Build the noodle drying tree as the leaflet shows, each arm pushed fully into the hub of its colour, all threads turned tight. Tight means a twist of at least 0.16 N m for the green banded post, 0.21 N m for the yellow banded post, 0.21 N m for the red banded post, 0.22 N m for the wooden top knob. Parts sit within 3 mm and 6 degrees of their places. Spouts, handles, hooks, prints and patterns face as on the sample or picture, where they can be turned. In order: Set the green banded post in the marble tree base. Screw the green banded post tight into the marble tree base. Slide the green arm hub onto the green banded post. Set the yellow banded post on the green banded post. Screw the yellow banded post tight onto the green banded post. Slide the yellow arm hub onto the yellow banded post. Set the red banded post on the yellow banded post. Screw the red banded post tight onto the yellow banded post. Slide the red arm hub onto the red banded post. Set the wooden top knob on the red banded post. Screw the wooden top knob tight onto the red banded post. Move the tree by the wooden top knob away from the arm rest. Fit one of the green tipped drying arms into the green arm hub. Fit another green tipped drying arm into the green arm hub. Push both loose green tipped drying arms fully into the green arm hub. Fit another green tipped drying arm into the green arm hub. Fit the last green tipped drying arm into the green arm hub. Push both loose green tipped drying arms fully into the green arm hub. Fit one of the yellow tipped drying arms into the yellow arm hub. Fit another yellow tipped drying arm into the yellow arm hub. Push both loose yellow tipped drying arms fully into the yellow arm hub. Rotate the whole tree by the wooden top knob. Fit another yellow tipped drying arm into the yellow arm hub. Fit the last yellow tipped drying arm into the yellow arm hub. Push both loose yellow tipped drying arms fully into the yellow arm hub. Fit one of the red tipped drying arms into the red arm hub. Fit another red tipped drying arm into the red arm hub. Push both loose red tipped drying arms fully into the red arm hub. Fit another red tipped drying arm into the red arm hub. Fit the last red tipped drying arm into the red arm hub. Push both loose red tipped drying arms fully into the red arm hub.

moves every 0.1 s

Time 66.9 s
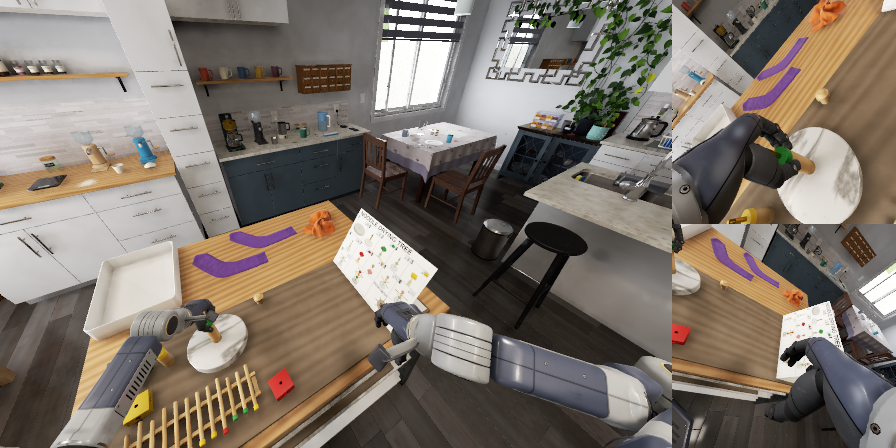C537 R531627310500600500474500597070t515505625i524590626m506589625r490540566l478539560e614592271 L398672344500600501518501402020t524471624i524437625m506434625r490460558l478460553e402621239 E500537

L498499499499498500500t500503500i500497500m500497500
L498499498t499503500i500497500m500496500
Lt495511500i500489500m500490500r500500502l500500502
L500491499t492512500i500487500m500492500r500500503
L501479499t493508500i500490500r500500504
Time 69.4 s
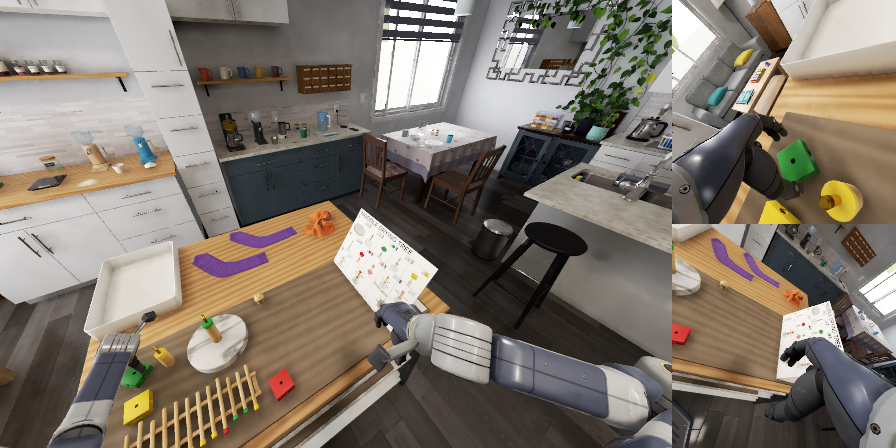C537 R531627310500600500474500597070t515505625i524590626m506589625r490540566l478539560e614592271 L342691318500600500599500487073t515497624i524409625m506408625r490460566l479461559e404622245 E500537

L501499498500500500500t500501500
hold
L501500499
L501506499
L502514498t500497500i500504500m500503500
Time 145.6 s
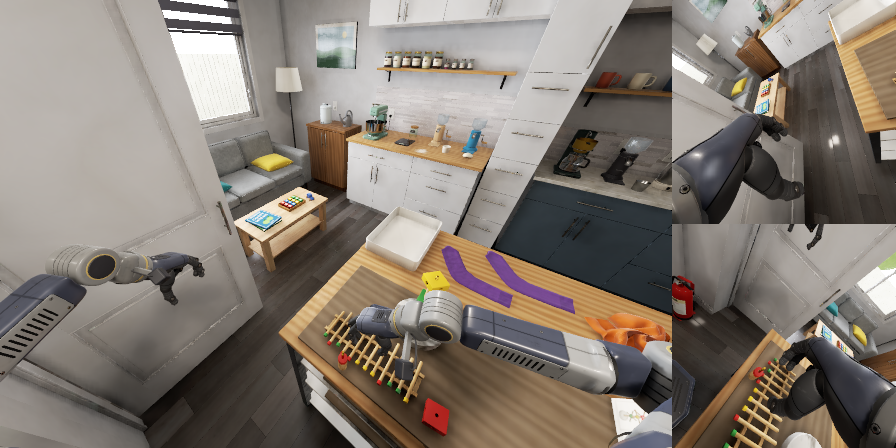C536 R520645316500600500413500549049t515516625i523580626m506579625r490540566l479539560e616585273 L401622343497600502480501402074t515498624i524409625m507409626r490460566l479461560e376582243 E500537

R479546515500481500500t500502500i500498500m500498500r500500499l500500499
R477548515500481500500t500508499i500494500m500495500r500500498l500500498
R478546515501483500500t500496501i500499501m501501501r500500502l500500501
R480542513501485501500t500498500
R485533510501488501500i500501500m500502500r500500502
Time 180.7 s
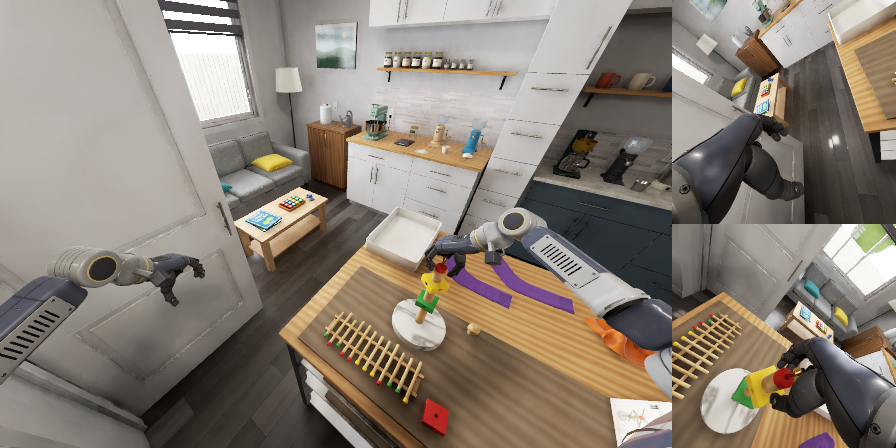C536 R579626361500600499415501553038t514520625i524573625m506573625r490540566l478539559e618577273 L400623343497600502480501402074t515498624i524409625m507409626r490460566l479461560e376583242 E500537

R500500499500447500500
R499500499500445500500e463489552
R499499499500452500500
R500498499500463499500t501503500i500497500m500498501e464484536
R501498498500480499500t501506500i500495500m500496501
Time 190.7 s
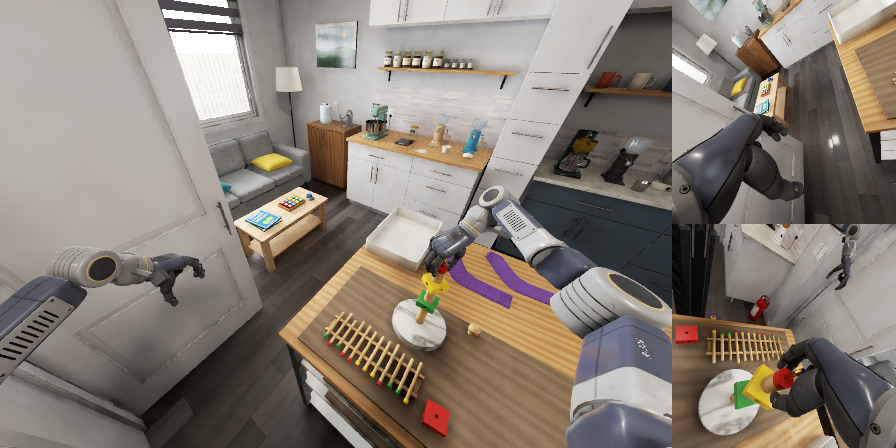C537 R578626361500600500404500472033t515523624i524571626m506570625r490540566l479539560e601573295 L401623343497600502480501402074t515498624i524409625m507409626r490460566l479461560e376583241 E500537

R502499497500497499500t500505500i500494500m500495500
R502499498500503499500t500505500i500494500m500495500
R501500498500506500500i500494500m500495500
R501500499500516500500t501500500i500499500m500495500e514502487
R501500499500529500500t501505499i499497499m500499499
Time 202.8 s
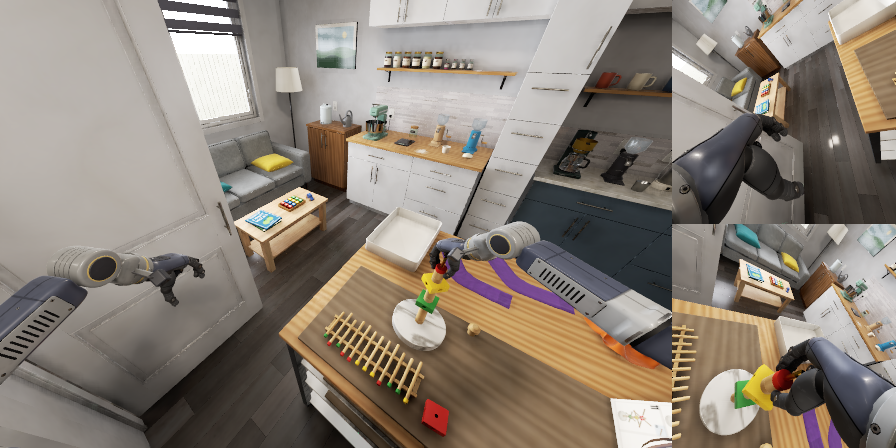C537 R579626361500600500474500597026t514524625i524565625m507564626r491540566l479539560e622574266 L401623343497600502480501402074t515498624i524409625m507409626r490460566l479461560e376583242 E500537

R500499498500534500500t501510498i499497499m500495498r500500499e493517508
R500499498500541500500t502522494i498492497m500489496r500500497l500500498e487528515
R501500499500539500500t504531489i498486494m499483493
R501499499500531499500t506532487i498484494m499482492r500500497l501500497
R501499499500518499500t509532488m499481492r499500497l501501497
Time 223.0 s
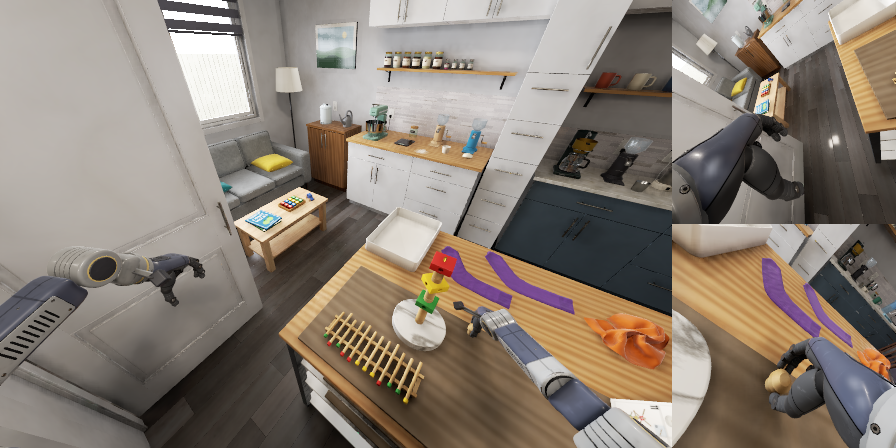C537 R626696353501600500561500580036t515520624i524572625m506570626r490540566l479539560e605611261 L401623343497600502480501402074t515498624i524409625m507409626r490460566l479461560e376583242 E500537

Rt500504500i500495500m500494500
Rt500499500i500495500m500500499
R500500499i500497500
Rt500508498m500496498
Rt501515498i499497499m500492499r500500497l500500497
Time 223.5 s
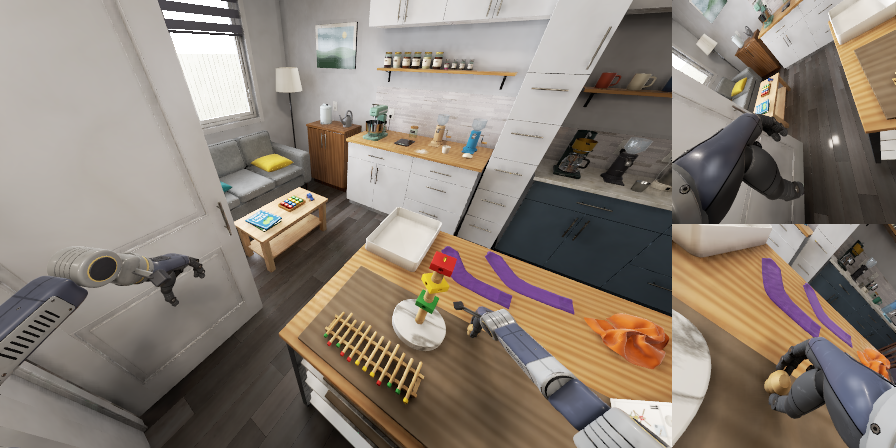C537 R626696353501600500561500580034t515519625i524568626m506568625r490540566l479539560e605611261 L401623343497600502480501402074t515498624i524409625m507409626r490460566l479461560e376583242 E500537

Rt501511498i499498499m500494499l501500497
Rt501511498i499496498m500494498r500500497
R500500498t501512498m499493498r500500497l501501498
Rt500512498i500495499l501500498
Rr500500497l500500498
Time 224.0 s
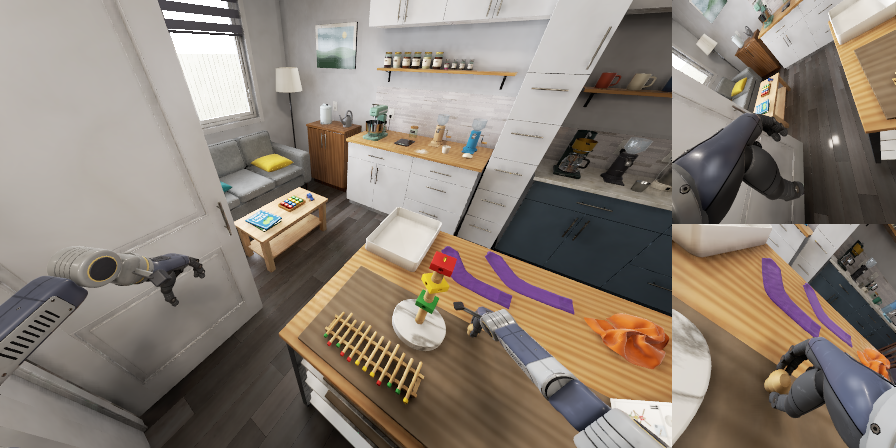C537 R626696353501600500561500580032t516521624i524568625m506568625r490540561l479540556e605611260 L401623343497600502480501402074t515498624i524409625m507409626r490460566l479461560e376583242 E500537

Rm500493498r500500497l500500498
Rt500512498i499495499l500500498
R500494499t500513498r500501497l500501498
R500484499l500501498
R499474499501497501500t500514497i499494499m500492497e512491492
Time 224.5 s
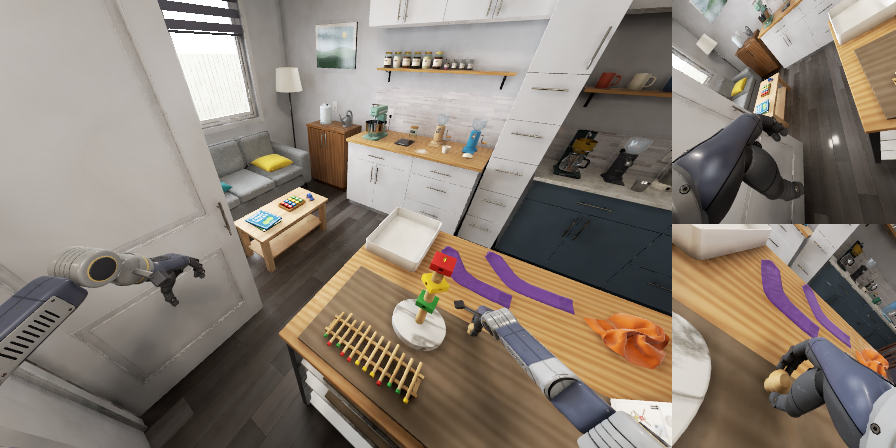C537 R626693353501600500561500580032t515521625i524568625m506568626r490540558l478541552e606611259 L401623343497600502480501402074t515498624i524409625m507409626r490460566l479461560e376583242 E500537

R497468500501492501500r500501499l500501499
R494461501500484500500t500515497l500501499
R490455502500474500500m500491497r499502499
R488451503500469500500
R487450504500467500500e521464499
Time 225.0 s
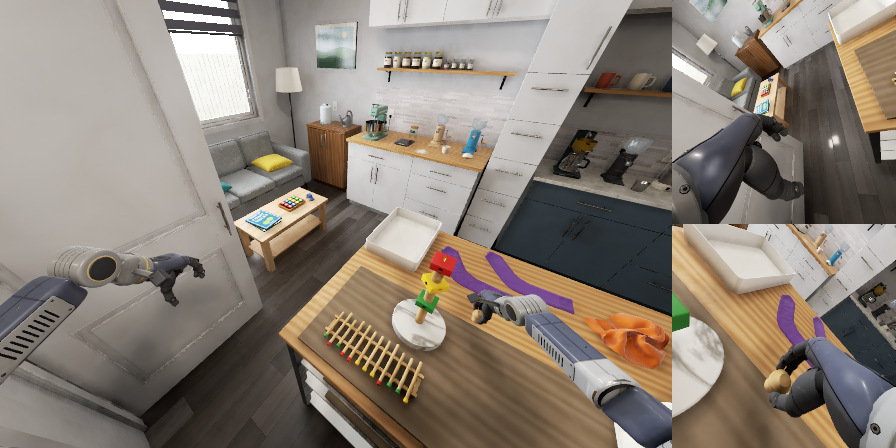C537 R623674354500600500534500594031t515521625i524568626m506567625r490542556l478542551e617599253 L401623343497600502480501402074t515498624i524409625m507409626r490460566l479461560e376583242 E500537

R486449504499467500500e516467503
R486448504499467500500e510475505
R486448504500466501500e506481509
R486448505500466501500e503482515
R486448505500466501500e500482521
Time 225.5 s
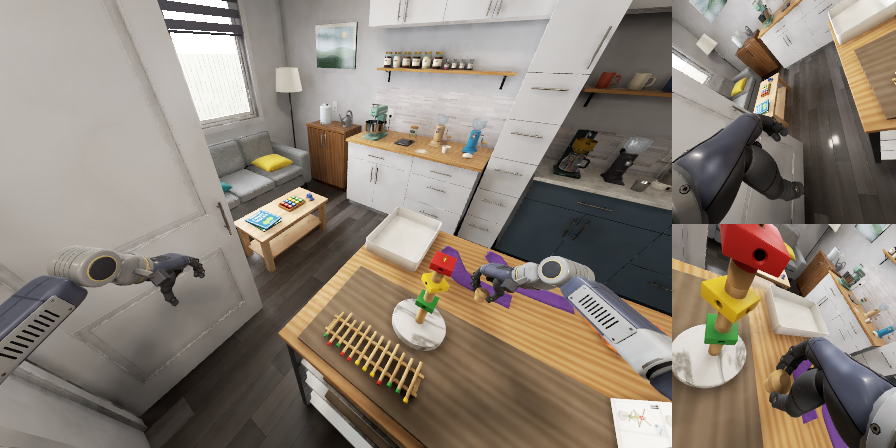C537 R615644357501600499466501594031t515521625i524568626m506567625r490542556l478542551e622585256 L401622343497600502480501402074t515498624i524409625m507409626r490460566l479461560e376583242 E500537

R486448504500466501500e498480526
R485449504500467501500e496477530
R484451504500467500500e493474533
R480454503500467500500e489475536
R475457502500468500500e486475535
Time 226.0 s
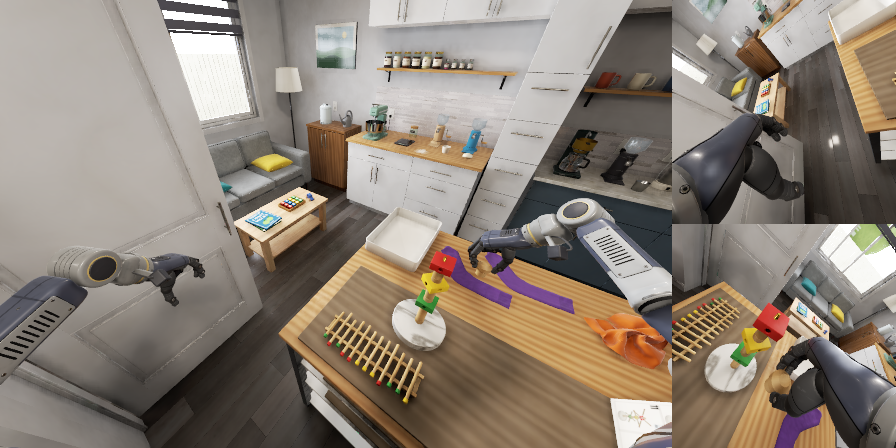C537 R606617359501600500417500556031t515521625i524568626m506567625r490542556l478542551e620573272 L401623343497600502480501402074t515498624i524409625m507409626r490460566l479461560e376583242 E500537

R467462502500469500500e482478537
R460468501500469500500e479481536
R457473501499470500500e475482536
R456476501499471500500e473484534
R463484500500477500500e476489527
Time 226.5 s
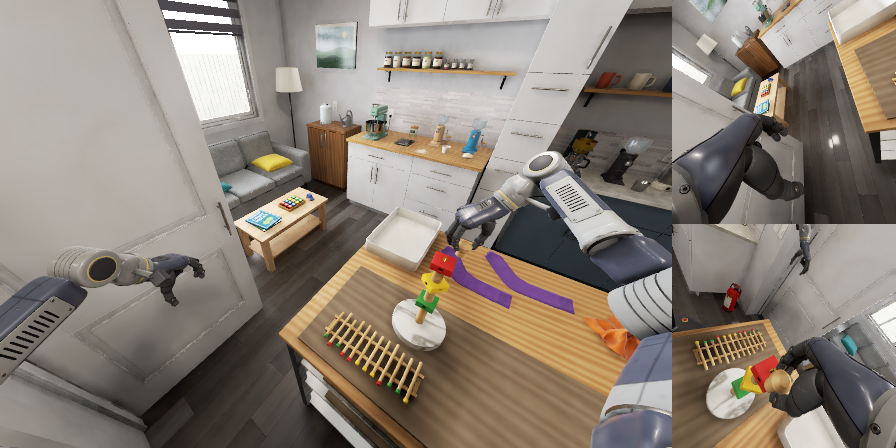C537 R584600361500600500400500500031t515521625i524568626m506567625r490542556l478542551e608562290 L401623343497600502480501402074t515498624i524409625m507409626r490460566l479461560e376583242 E500537

R478497499500486500500e485498514
R491504498500494500500e492502509
Re496502504
hold
hold
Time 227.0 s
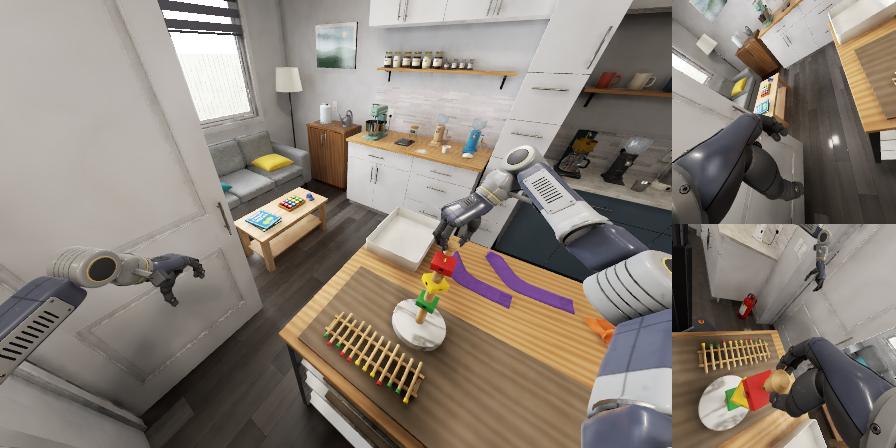C537 R578600361500600500401500487031t515521625i524568626m506567625r490542556l478542551e605562293 L401623343497600502480501402074t515498624i524409625m507409626r490460566l479461560e376583242 E500537

hold
R500505498501500501500
R500511498503500502500
R500512498
R501510498
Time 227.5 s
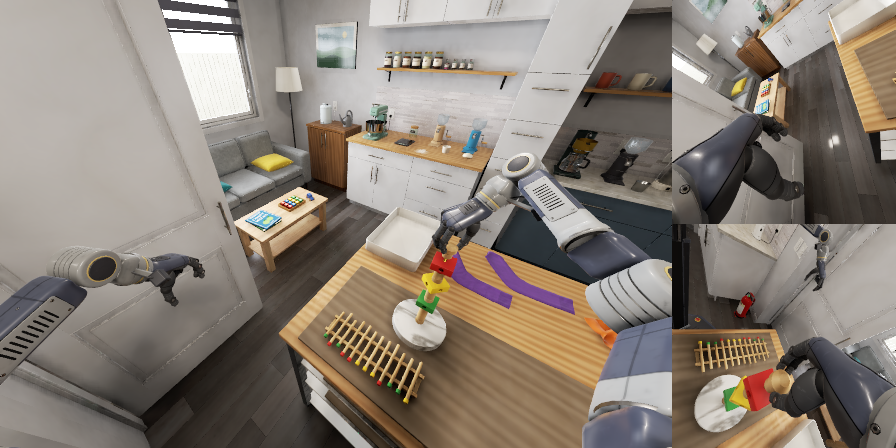C537 R578603361499600503401499487031t515521625i524568626m506567625r490542556l478542551e607565292 L401623343497600502480501402074t515498624i524409625m507409626r490460566l479461560e376583242 E500537

R501508498501500500500
R500507498
R500504498
R500501499
hold
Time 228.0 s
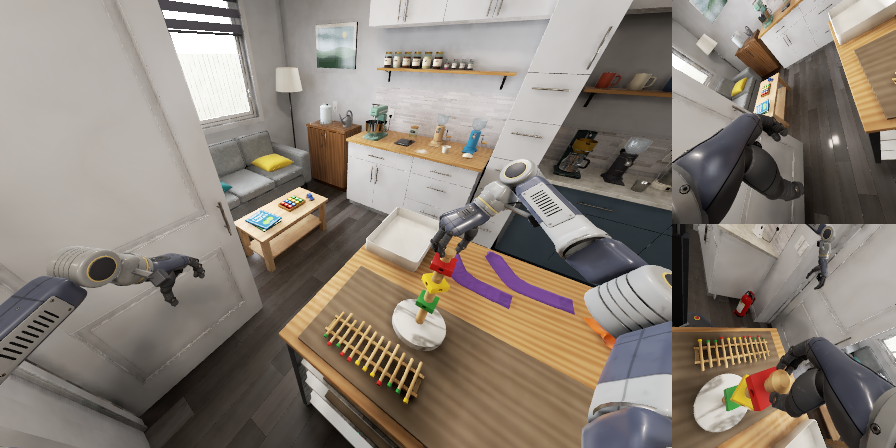C537 R578606361499600504401499487031t515521625i524568626m506568625r490542556l478542551e607567291 L401623343497600502480501402074t515498624i524409625m507409626r490460566l479461560e376583242 E500537

hold
R501501499500513500500e510501489
R500501499500529500500
R501501499500543500500
R501501499500553500500e528504458
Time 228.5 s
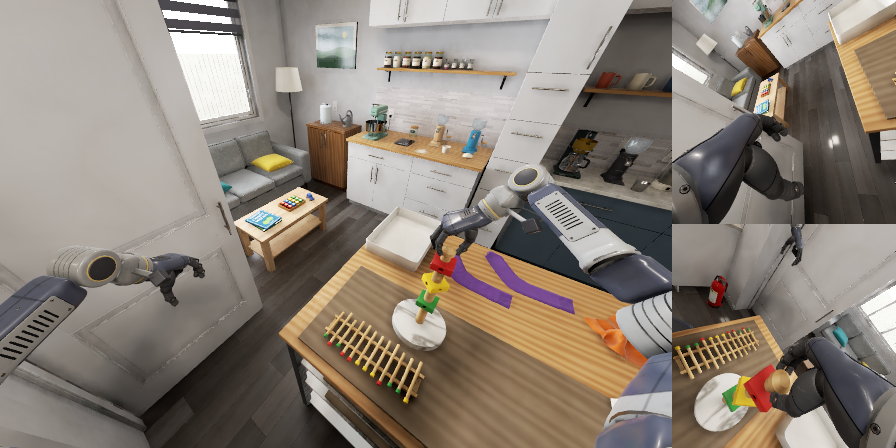C537 R578606361501600504403500525031t515521625i524568626m507568625r490542556l478542551e615569282 L401622343497600502480501402074t515498624i524409625m507409626r490460566l479461560e376583242 E500537

R501501500501553500500e524489461
R500501500501548501500
R500501500500545501500e510477480
R500501500500542500500
R500501500501540500500
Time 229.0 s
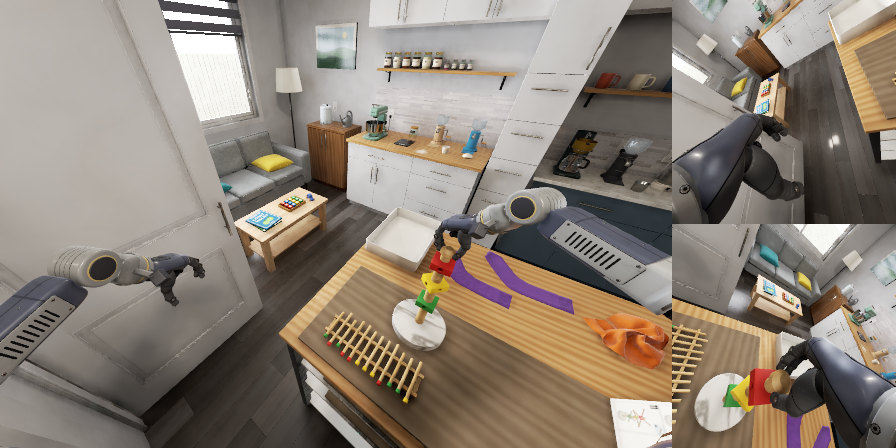C536 R578607362504600502459500591031t514521625i524567625m507567625r490542556l478542551e623559268 L401623343497600502480501402074t515498624i524409625m507409626r490460566l479461560e376583243 E500537

R501501499501540500500e496483506
R501501499500542500500
R501501500500543500500t502515497m499490496r500501500
R501501500500548500500
R501501500500554500500e472489542
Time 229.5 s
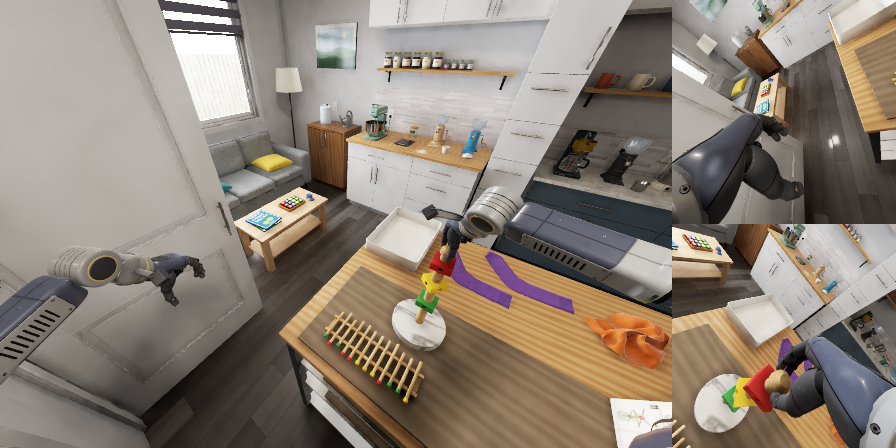C536 R578606362503600499538499592031t514521625i524567625m506567625r490543556l478542551e617550276 L401623343497600502480501402074t515498624i524409625m507409626r490460566l479461560e376583243 E500537

R502501499500550499500
R501501499500540499500
R501501499499525499500
R501501499499510500500
Re496498504
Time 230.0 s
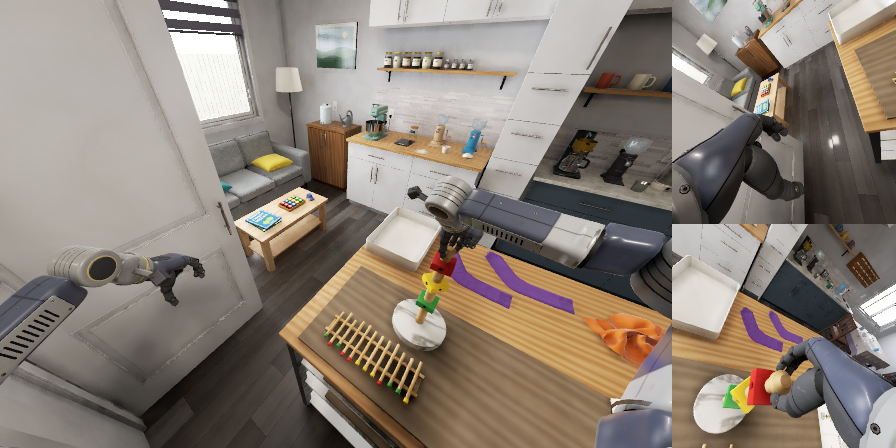C537 R579606362503600498584499554031t514521625i523567625m506567625r490543556l478542551e608549289 L401623343497600502480501402074t515498624i524409625m507409626r490460566l479461560e376583242 E500537

hold
hold
R500501499500499500500t503514497i500496499m500492497
R500501499500495500500t501506499i500498500m500496499
R500501499499485500500t500499500i500501500m500501500
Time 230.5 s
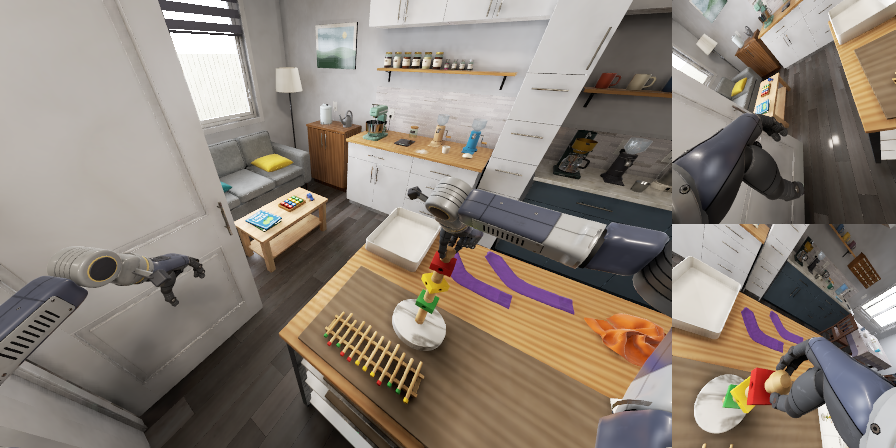C536 R579607362503600498583499556032t515521625i524567625m506567625r490543556l478542551e608548289 L401623343497600502480501402074t515498624i524409625m507409626r490460566l479461560e376583242 E500537

R500500498499472500500t499498500i500502500m500502500
R501500498499458500500t499497500i500503500m500503500e524503469
R501500498499449500500t500496500i500504500m500504500
R501499497500450500500t500496500i500507500m500506500r500499502l500499501e520505467
R501498497500455501500t501499500r500500504l501498505
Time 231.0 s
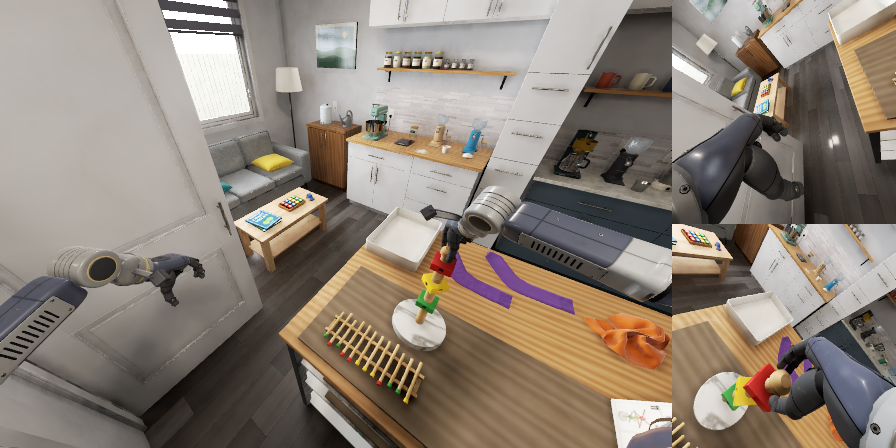C537 R578607361505600498521501598042t514516625i524572626m506572625r490543557l478542551e619550273 L401623343497600502480501402074t515498624i524409625m507409626r490460566l479461560e376583242 E500537

R501498498500458501500t501501500m501503500r500499504l500499503e511516481
R500499499500459501500t501502500r500497504l501499506
R500500500499459501500r500498504
R500500499499458501500t500501500r500499505l501499504e497525508 Le500500500
R501500498499456501500e493516516
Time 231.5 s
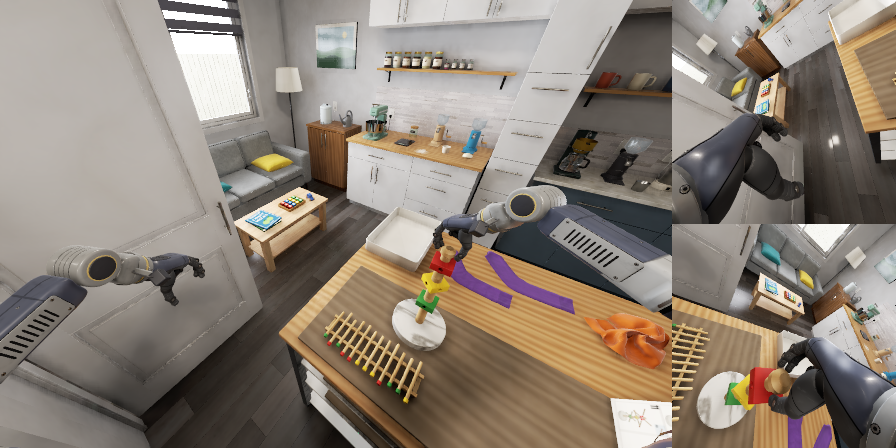C537 R579606361503600500445502584044t515517625i524576626m507575625r490540564l479540558e622562269 L401622343497600502480501402074t515498624i524409625m507409626r490460566l479461560e376583242 E500537

R501499498500453501500
R500499498500449501500r500500501e479511538
R500499498499447501500
R499499499499454501500
R499500499499465500500t500505500i500495500m500496500e471492533
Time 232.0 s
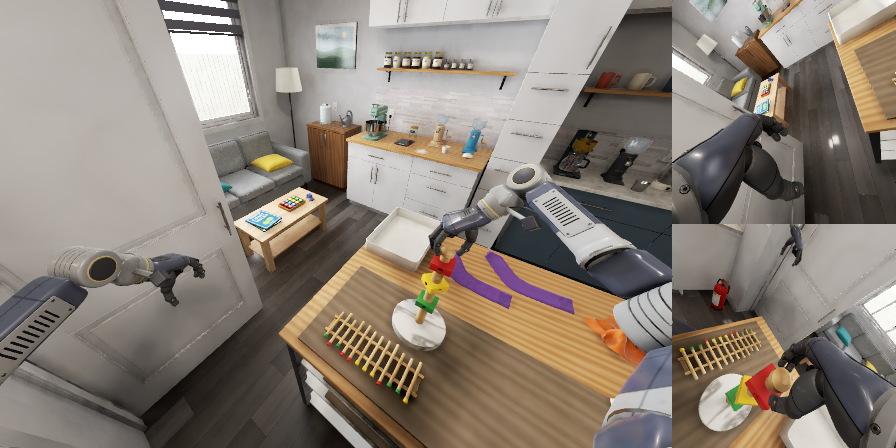C537 R578607361500600500400500508043t515517625i524576626m507575625r490540566l479539559e610566287 L400623343497600502480501402074t515498624i524409625m507409626r490460566l479461560e376583242 E500537

R500499498500482500500t500506500m500495500
R501499498500497500500i500494500m500495500
R501499497500503499500t500505500i500494500m500495500
R501499497500505499500t500499500i500499500m500495500
R501500498500515500500t500502500i500498500m500499500
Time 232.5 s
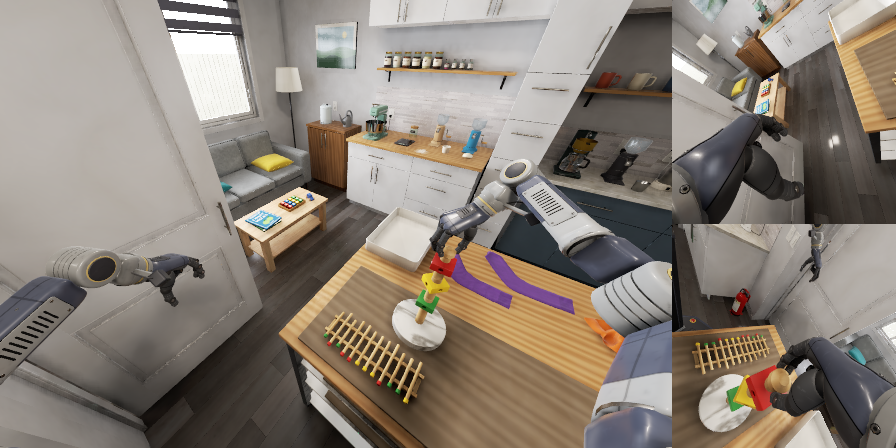C537 R578606361500600500400500496034t514521625i524570626m506569626r490540566l479539559e608564290 L401622343497600502480502402074t515498624i524409625m507409626r490460566l479461560e376583242 E500537

R501500499500527500500t501508498i499496499m500497499r500500499e519504478
R502500499500541499500t502515497i499493499m500495498r500500497l500500498
R501500498500551500500t503518496i499491498m499493497l501500497e528499457
R501499497501551500500r500500497e523488461
R500499498501548500500t503517496i499490497m499492497r500500497l501501497e515476471
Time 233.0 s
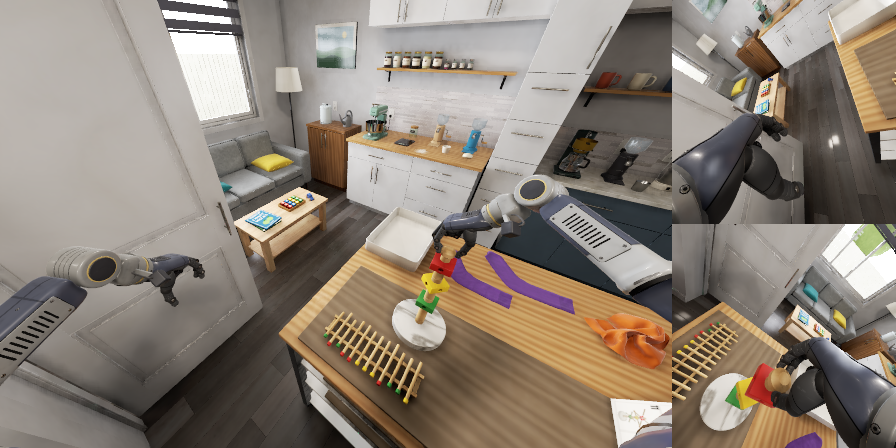C537 R579607361501600499420501560031t514523624i524570626m506569625r490540563l479539557e620564272 L401623343497600502480501402074t515498624i524409625m507409626r490460566l479461560e376583242 E500537

R499499499501544500500
R499499499501540500500m500492498r500500497l500500498e502466489
R499499499501538500500i498490498r500501497l500500498
R499499498500539500500e495481505
R499499499500540500500t503512498i498492499m500495499r500501498l500501498e495509515
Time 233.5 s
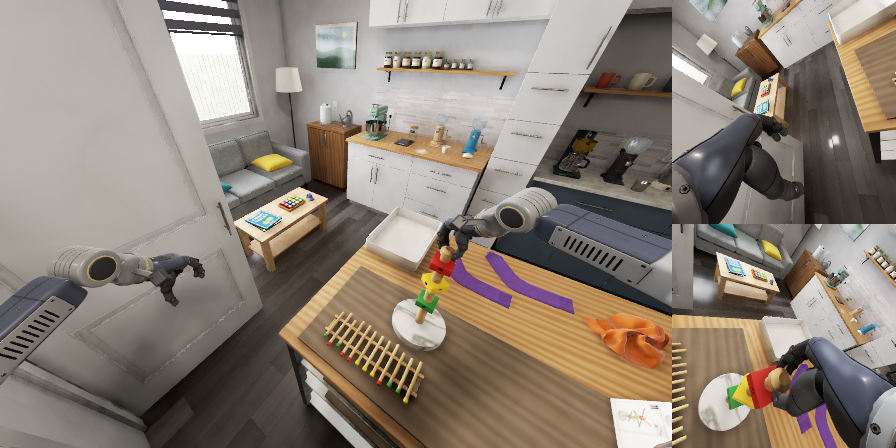C537 R579607361501600499493501600031t514523624i524570626m506568625r490541559l479540553e621548268 L401623343497600502480501402074t515498624i524409625m507409626r490460566l479461560e376583242 E500537

R499499499500541500500t504514497i499491498m500494498r500501498l500501498e494521521
R499500499500546501500t504516496i499490497m500493497
R499500499500552500500t504518495r500501499l500501499
R499499499500548499500t504518496r499501499
R499499500500538499500m500494498e475492532
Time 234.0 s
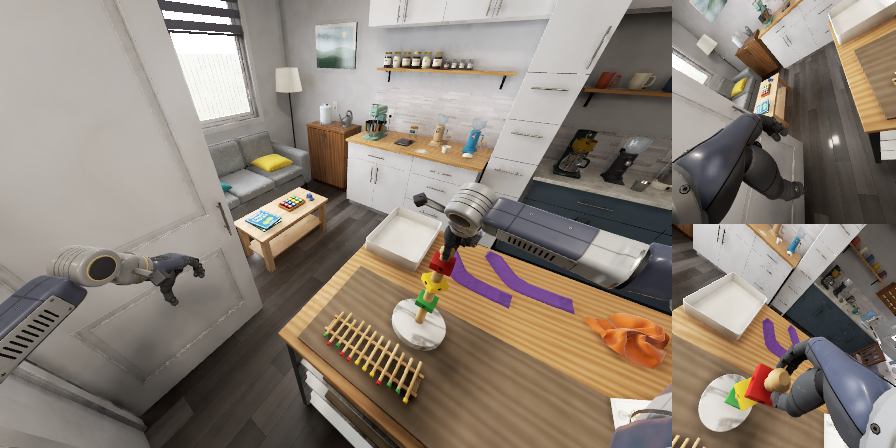C536 R579606361500600500571500571031t514523624i524569625m506568625r490542556l478542551e613552283 L401622343497600502480501402074t515498624i524409625m507409626r490460566l479461560e376583242 E500537

R499499500500524500500r499501499
R500499499500510500500e491494509
R500499499
hold
Rt505516496i498491498m500494498
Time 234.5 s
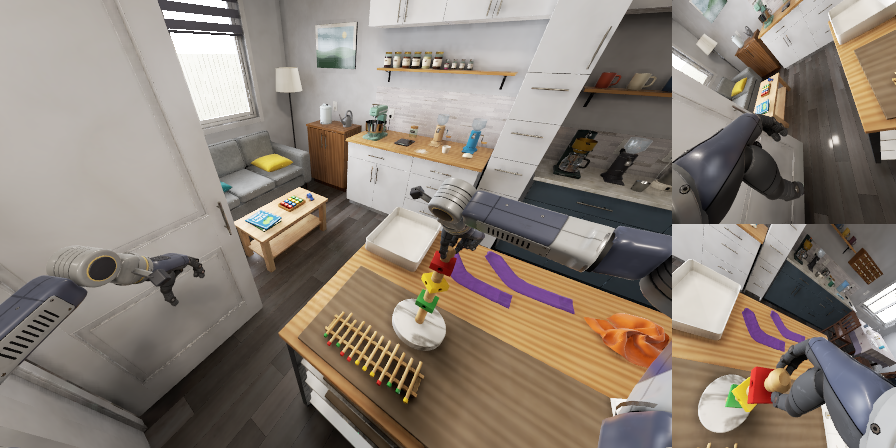C536 R579606361500600500584500554031t513523624i524569625m506568625r489543556l478542551e609549288 L401622343497600502480501402074t515498624i524409625m507409626r490460566l479461560e376583242 E500537

R499499500500499500500t502507499i499496499m500497499
R500499500500497500500t500499500i500501500m500501500
R500499500500489500500t500498500i501502500m500502500
R499499499499477500500t500498500i500503500m500503500
R500500498499463501500t500497500i500504500m500504500e521503472
